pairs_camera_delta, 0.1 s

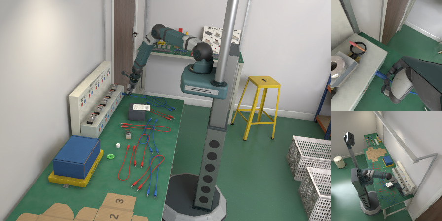R -293 -106 2276, -40 92 0, 7 3 100, 0, tips 16 39 104, 19 53 108, 7 44 65. Base. Camera 1824, 8 -88 -47

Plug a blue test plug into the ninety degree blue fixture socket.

position x=-9 y=-2 z=+0 rotation rx=+0.4 ry=-0.7 rz=-0.1 grip=+1 thumb thumb_x=+4 thumb_y=+15 thumb_z=-8 index index_x=+4 index_y=-17 index_z=-11 middle middle_x=+0 middle_y=+1 middle_z=-2 | base forward=+0 left=+0 turn_left=+0.0
